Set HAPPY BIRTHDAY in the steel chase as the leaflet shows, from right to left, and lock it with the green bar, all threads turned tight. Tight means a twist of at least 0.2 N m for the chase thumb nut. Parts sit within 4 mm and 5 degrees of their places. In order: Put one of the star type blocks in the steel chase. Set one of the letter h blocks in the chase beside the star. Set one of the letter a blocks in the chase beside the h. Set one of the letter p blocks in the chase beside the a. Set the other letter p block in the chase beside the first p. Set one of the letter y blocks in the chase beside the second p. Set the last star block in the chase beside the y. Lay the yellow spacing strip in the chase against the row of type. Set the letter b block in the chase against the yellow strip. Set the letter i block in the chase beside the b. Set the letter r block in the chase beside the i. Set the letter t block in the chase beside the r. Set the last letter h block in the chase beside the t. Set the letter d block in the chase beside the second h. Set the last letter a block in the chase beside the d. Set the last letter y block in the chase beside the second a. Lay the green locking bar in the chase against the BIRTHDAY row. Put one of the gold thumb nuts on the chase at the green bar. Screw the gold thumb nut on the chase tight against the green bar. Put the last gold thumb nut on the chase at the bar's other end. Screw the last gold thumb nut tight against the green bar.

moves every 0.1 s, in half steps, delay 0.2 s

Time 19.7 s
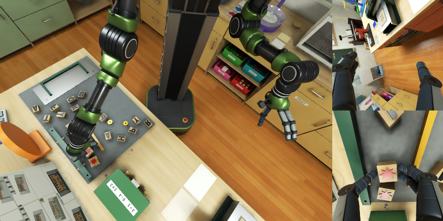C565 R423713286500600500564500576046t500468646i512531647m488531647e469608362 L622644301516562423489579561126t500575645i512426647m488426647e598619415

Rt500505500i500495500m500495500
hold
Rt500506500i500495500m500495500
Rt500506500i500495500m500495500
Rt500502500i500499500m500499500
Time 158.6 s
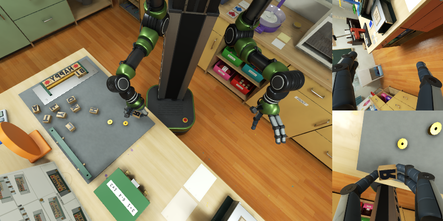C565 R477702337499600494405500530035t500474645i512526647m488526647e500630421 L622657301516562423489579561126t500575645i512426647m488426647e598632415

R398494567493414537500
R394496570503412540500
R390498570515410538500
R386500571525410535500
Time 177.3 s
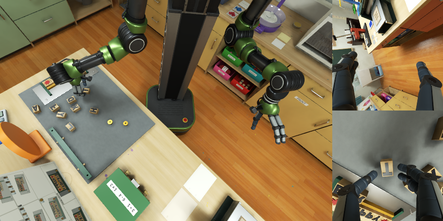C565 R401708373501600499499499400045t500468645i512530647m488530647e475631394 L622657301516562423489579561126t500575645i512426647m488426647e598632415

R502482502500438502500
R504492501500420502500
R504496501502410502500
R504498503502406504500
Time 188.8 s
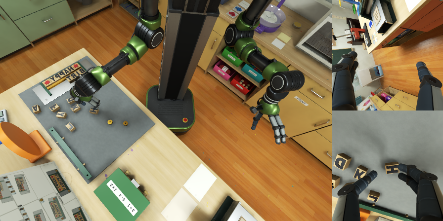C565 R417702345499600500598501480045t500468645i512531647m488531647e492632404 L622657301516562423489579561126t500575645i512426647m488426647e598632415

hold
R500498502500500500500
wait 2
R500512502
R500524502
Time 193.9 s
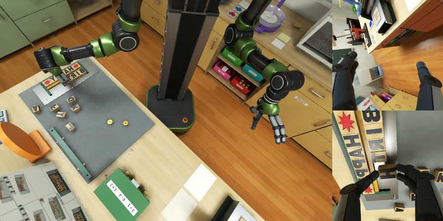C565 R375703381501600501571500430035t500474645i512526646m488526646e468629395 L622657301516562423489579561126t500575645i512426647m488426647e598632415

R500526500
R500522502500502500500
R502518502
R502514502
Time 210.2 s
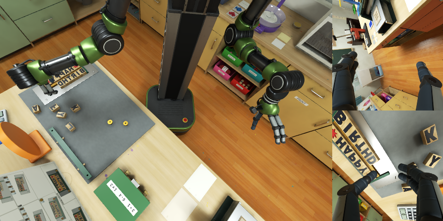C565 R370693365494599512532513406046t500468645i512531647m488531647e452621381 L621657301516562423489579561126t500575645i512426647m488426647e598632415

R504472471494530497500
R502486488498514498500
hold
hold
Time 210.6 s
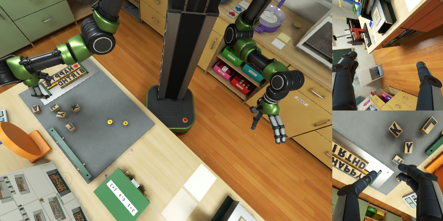C565 R371684353499600500496500400046t500468645i512531647m488531647e446617377 L622657301516562423489579561126t500575645i512426647m488426647e598632415

B499499500
R502498502 B494494500
B484485500
B473474500
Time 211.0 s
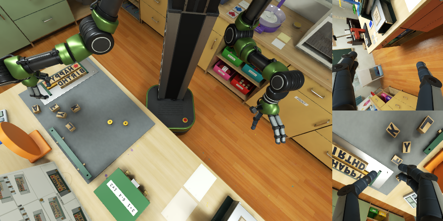C565 R371683353500600500494500400046t500468645i512531647m488531647e445617377 L622657301516562423489579561126t500575645i512426647m488426647e598632415

B464465500
B459460500
B459459500
B462463500
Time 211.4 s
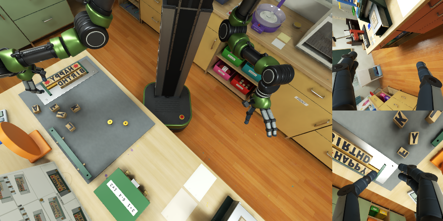C565 R362683362499600500494500400046t500468645i512531647m488531647e435617387 L613658311515562423489578561126t500575645i512426647m488426647e588632426

B469470500
B479480500
B491491500
hold
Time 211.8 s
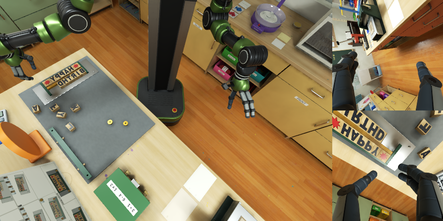C565 R344684379500600500494500400046t500468645i512531647m488531647e419617402 L594656328516561423489579561126t500575645i512426647m488426647e572632440

hold
hold
hold
hold
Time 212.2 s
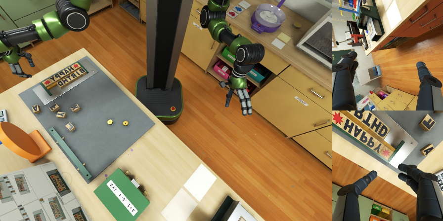C565 R343683380500600500494500400046t500468645i512531647m488531647e417617405 L594657329516562423489579561126t500575645i512426647m488426647e570632443

hold
hold
hold
hold
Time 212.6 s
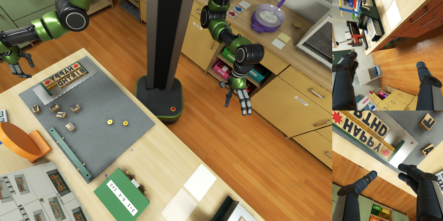C565 R342684381500600500494500400046t500468645i512531647m488531647e417617405 L593657329516562423489579561126t500575645i512426647m488426647e570632443

hold
hold
hold
R500502502 L501502504
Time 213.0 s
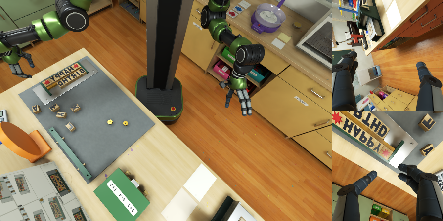C565 R343683380500600500494500400046t500468645i512531647m488531647e417617404 L593657329516562423489579561126t500575645i512426647m488426647e570632443

R502512502e500514500 L502514502e500516498
R504530501e500532500 L504534501e500534498
R504548501e500548500 L504552501e500548500
R502560502e498550498 L502562502e500552502
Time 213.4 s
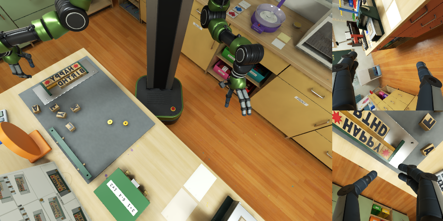C565 R342684381500600500494500400046t500468645i512531647m488531647e416617404 L593658329516562423489579561126t500575645i512426647m488426647e570632443

R500560502e498550498 L500560502e500552502
R500554502e498550498 L500556502e500552500
R500548502e500552500 L502548502e500552498
R502540502e502552500 L502542502e501552496
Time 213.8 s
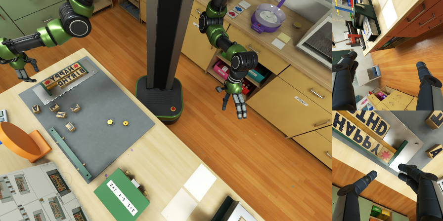C565 R343694380500600500494500400046t500468645i512531647m488531647e416625404 L593668329516562423489578561126t500575645i512426647m488426647e570640443

R502528502e502544500 L502528502e501544496
R502512502
hold
hold
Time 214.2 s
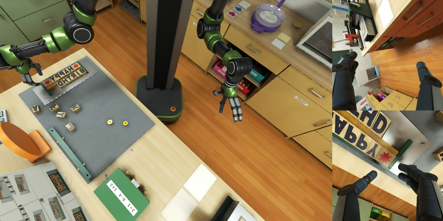C565 R343702381500600500494500400046t500468645i512531647m488531647e417634404 L593675329516562423489579561126t500575645i512426647m488426647e570649443

hold
hold
R502498500500502502500
R503496494497514506500
R504494487492528515500
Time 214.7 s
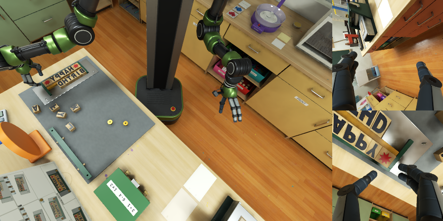C565 R342702381500600500494500400046t500468645i512531647m488531647e417636405 L593676329516562423489579561126t500575645i512426647m488426647e570650443

R508492481480542531500
R509492477471550542500
R510488470463560543500
R510488465460570533500
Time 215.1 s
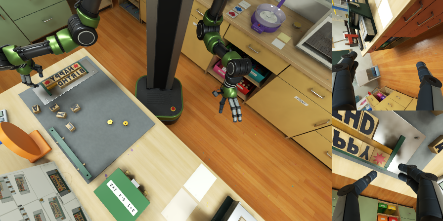C565 R343702378488599494478492403046t500468645i512531647m488531647e419637406 L593676329516562423489579561126t500575645i512426647m488426647e570650443

R507488459458578515500
R504492455458584499500
R502494451460586487500
R504498451465588478500
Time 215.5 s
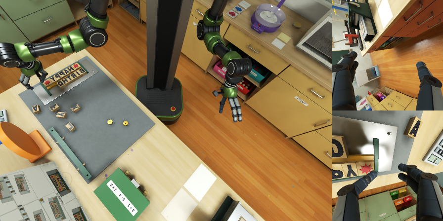C565 R344700372466593483449467421046t500468645i512531647m488531647e428643410 L593676329516562423489579561126t500575645i512426647m488426647e570650443

R502500451476586467500
R502506453486584455500
R498506456499580448500
R498508456507578447500
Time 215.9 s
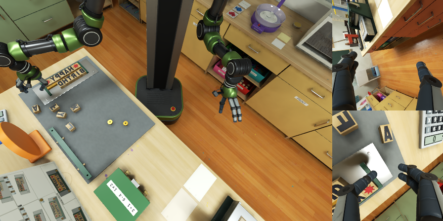C565 R344700362468593483411465471046t500468645i512531647m488531647e423640408 L593676329516562423489579561126t500575645i512426647m488426647e570650443

R500504456510582452500
R502502453509586463500
R504498453505592477500
R506498453502594488500
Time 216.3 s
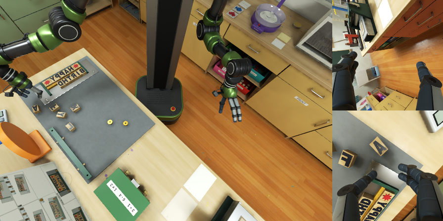C565 R344702354493600497402493518046t500468645i512531647m488531647e407627400 L593676329516562423489579561126t500575645i512426647m488426647e570650443

R508498455499592496500
R507498457498586500500
R505500463498572500500
R504502471498556500500
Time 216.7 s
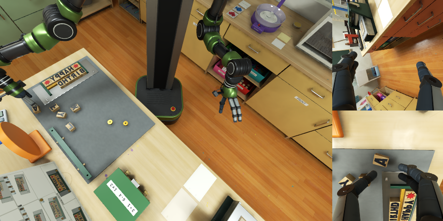C565 R345702345500600501425500567046t500468645i512531647m488531647e404624397 L593676329516562423489579561126t500575645i512426647m488426647e570650443

R502500484498534500500
hold
hold
hold
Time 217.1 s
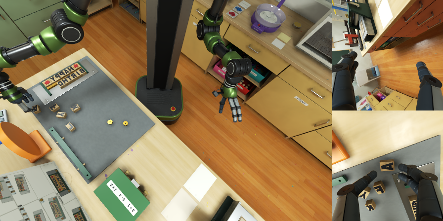C565 R345703341501600500450500586046t500468645i512531647m488531647e409628398 L593676329516562423489579561126t500575645i512426647m488426647e570650443

R504510503
R504522501500500502500
R504534501
R502536502
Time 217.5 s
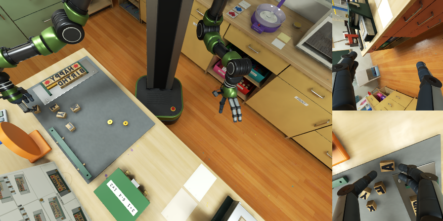C565 R345703341500600500450500587046t500468645i512531647m488531647e409629399 L593676329516562423489579561126t500575645i512426647m488426647e570650443

R502534502
R502528502
R502520502
R502514502
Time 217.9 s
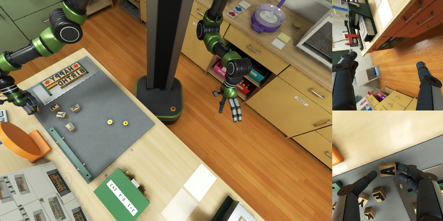C565 R345710340500600500451500587046t500468645i512531647m488531647e408627398 L593676329516562423489579561126t500575645i512426647m488426647e570650443

hold
hold
hold
hold
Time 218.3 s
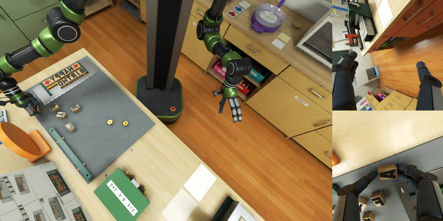C565 R345713340500600500451500587046t500468645i512531647m488531647e407626397 L593676329516562423489579561126t500575645i512426647m488426647e570650443

Rt500504500i500495500m500495500
hold
Rt500504500i500495500m500495500
Rt500504500i500494500m500495500
Rt500499500m500495500
Rt500502500i500498500m500499500
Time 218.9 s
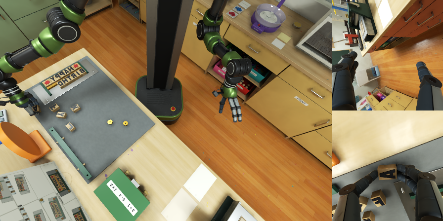C565 R345713340500600500450500587039t500471645i512528647m488527647e407626397 L593676329516562423489579561126t500575645i512426647m488426647e570650443

Rt500507499i500496499m500496499
Rt500512497i500494498m500494498
R502494502i500493498m500493498
R502484502t500512497i500491498m500491498
R502472504i500490497
R502460502
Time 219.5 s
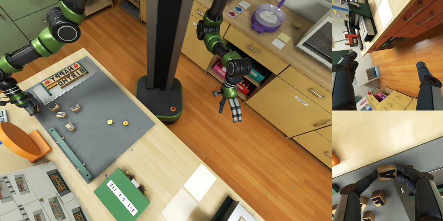C565 R345712340500600500450500587035t500473645i512526647m488525647e407626397 L593676329516562423489579561126t500575645i512426647m488426647e570650443

R503454506500494500500
R505456507500482500500
R508464513500466500500
R512476519498446502500
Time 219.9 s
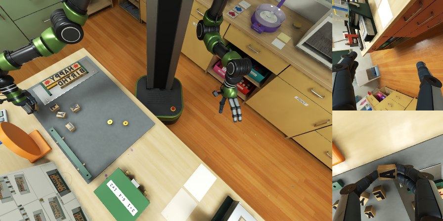C565 R346707341499600500450500586035t500473645i512525647m488525647e409628398 L593676329516562423489579561126t500575645i512426647m488426647e570650443

R517484524497430508500
R520488528492420517500
R522490529489416528500
R524490531487416538500
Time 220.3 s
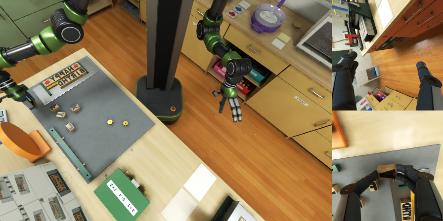C565 R347703343498600499432500573035t500473645i512525647m488525647e409628399 L593676329516562423489579561126t500575645i512426647m488426647e570650443

R524490531488418546500
R524492531494418547500
R524494529502416546500
R522496529511414541500
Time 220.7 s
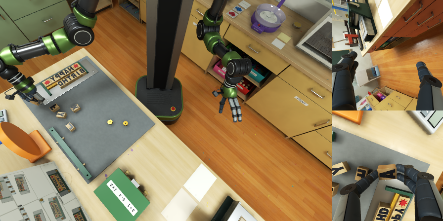C565 R350701347483598488406488532035t500473645i512525647m488525647e418636404 L593676329516562423489579561126t500575645i512426647m488426647e570650443

R522498531521414536500
R522500531526414531500
R522500531532414528500
R522498531534414526500
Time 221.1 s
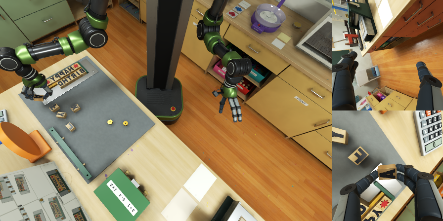C565 R353700353466591476411461477035t500473645i512525647m488525647e429643409 L593676329516562423489579561126t500575645i512426647m488426647e570650443

R522496529537414523500
R520496530539414521500
R520498530540414515500
R520500530541414509500
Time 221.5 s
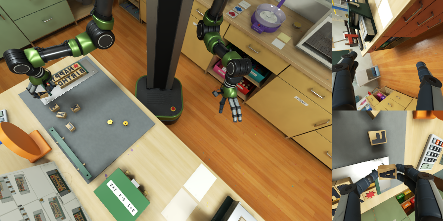C565 R357700358465590474443458430035t500473645i512525647m488525647e436645411 L593676329516562423489579561126t500575645i512426647m488426647e570650443

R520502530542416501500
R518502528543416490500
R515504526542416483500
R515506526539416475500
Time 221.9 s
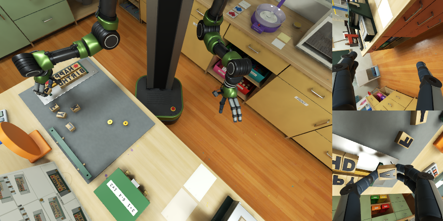C565 R360700363471593480490476404035t500473645i512525647m488525647e441647412 L593676329516562423489579561126t500575645i512426647m488426647e570650443

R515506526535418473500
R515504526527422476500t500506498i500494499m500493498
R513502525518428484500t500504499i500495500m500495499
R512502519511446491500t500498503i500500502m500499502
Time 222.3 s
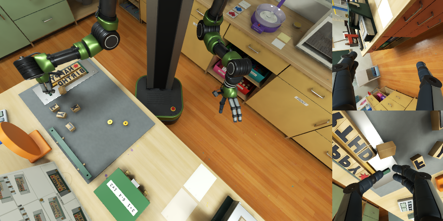C565 R363702367488599491532495405019t500482643i512518645m488518645e441647411 L593676329516562423489579561126t500575645i512426647m488426647e570650443

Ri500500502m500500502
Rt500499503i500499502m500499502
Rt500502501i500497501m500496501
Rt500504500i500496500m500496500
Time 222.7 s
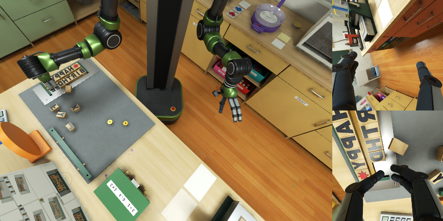C565 R365702371499600500567500425015t500483644i512515646m488515646e443648413 L593676329516562423489579561126t500575645i512426647m488426647e570650443

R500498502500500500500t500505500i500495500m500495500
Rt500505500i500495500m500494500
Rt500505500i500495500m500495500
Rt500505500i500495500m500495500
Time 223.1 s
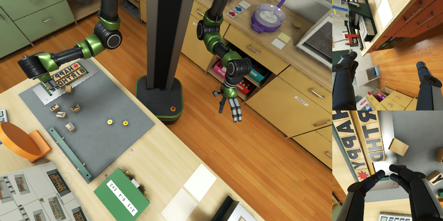C565 R365702371499600500567501426007t500486645i512511647m488511647e443648414 L593676329516562423489579561126t500575645i512426647m488426647e570650443

R502494502t500494500i500507500m500508500
R502482502t500484500i500517500m500517500
R502468502t500479500i500520500m500520500
R500460502t500483500i500518500m500518500
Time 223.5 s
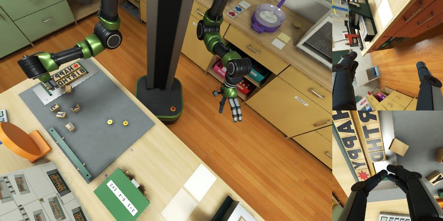C565 R365702371499600500567501426000t500490645i512507647m488507647e443648414 L593676329516562423489579561126t500575645i512426647m488426647e570650443

R500462502
R500474502
hold
hold
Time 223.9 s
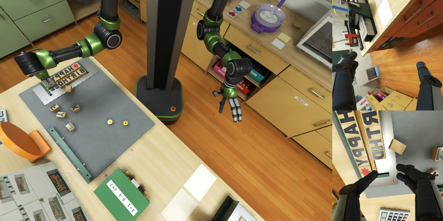C565 R365697371499600500567501426042t500469646i512529647m488528647e443648413 L593676329516562423489579561126t500575645i512426647m488426647e570650443

hold
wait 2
R518506500
R536514499
R559526501
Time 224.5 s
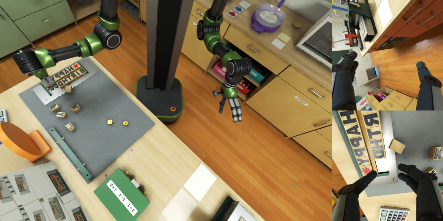C565 R365695371499600500567501426046t500468646i512531647m488531647e443648413 L593676329516562423489579561126t500575645i512426647m488426647e570650443

R571532501
R567530502
R555524501
R533514502
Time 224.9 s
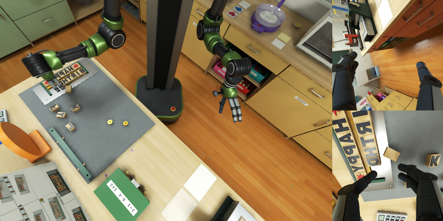C565 R373699371499600500567501426046t500468646i512531647m488531647e448649417 L593676329516562423489579561126t500575645i512426647m488426647e570650443

R516506502
hold
hold
hold
